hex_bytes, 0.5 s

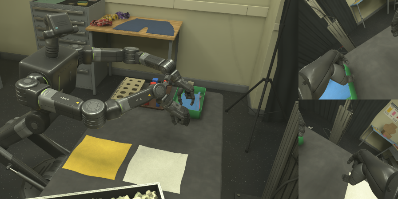R 187 804 1134, 13 99 10, 96 -10 -25, 25, tips 15 19 124, 15 74 126, 6 43 74, -10 40 66, -21 39 59. L 236 804 1330, 8 99 -14, -96 11 25, 25, tips 15 -19 125, 15 -75 126, 6 -43 74, -10 -40 66, -21 -39 59. Base. Camera 932, 2 51 86, 100 -4 0

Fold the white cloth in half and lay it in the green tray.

81C7FF802800800800BE78008008008008008008008008008008008008008008007E3802801800800800BE18008008008008008008008008008008008008008008008006A87FF
